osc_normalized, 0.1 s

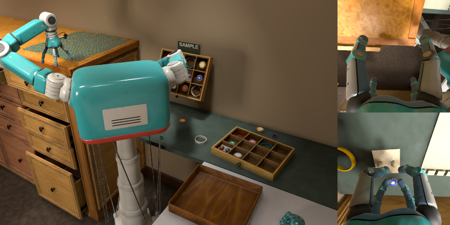R 510 -173 62, -1 0 -100, -1 100 0, 30, tips 0 -22 123, 22 0 123, 0 22 123, -22 0 123. L 386 290 461, 0 0 -100, 0 -100 0, 126, tips 0 73 123, 73 0 123, 0 -73 123, -73 0 123. Base. Camera -1274 100 1021, 84 -21 -50, -26 -97 -2

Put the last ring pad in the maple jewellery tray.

[0.002, -0.002, -0.015, 0.000, 0.000, 0.000, 0.52, 0.000, 0.000, 0.000, 0.000, 0.000, 0.000, 0.000, 0.000, 0.000, 0.000, 0.000, 0.000, 0.000, 0.000, 0.000, 0.000, 0.000, 0.000, -1.00, 0.000, 0.000, 0.000, 0.000, 0.000, 0.000, 0.000, 0.000, 0.000, 0.000, 0.000, 0.000, 0.000, 0.000, 0.000]
